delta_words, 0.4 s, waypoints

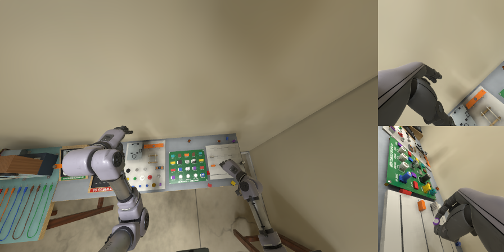R 231 864 129, -3 91 41, -77 -28 57, 2, tips 14 35 124, 22 59 125, 5 45 63, -12 42 56, -28 40 51. L -290 557 178, -7 100 6, -5 5 -100, 96, tips 15 12 123, 26 -105 124, 5 -106 125, -16 -106 122, -40 -102 103. Base. Head -6 64. Camera 930, 0 90 43, 100 0 0

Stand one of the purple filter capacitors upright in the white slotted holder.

R left 25 up 1 near 25 tipnear 20 cw 10 tipleft 12 close 2t503510497i499490496m500500500r500500500l500500500 L right 0t500500500l500500500 B500500500
